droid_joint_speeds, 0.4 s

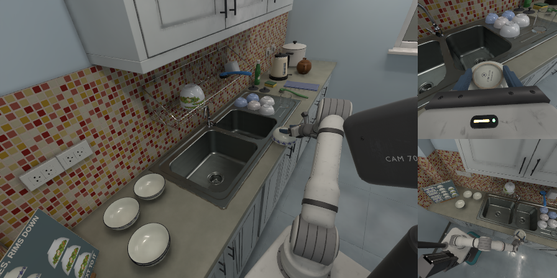R joints 67 50 89 101 47 47, 495 -603 896, 88 -22 -43, -26 -97 -2, 71. Torso joints 446. Base. Camera -4 398 1630, 63 -50 -59, -67 -74 -8

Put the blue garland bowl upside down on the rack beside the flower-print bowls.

[-0.03, -0.07, 0.02, -0.03, -0.03, 0.07, 0.46, 0.000, 0.000, 0.000, 0.000]
